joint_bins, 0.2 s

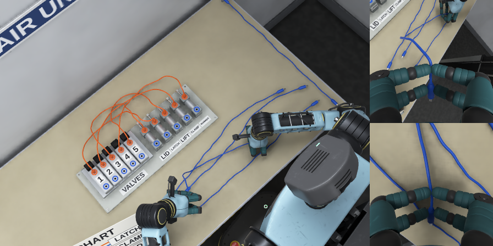R joints -1 34 -36 125 27 -100 89, 309 -158 15, 2 1 -100, 74 -67 0, 0, tips 19 -8 109, 19 8 109, -19 11 108, -19 -12 108. L joints 12 56 -4 131 99 -98 82, 331 180 244, -11 -56 -82, -83 -40 38, 0, tips 19 6 109, 19 -8 109, -19 -12 108, -19 11 108. Torso joints 809. Base. Camera 130 343 1703, 24 -22 -94, -76 -64 -4

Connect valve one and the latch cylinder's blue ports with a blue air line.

128 128 131 131 132 125 129 0 128 128 128 128 128 128 128 128 128 128 128 128 131 127 126 125 128 127 127 0 128 128 128 128 128 128 128 128 128 128 128 128 128 128 128 128
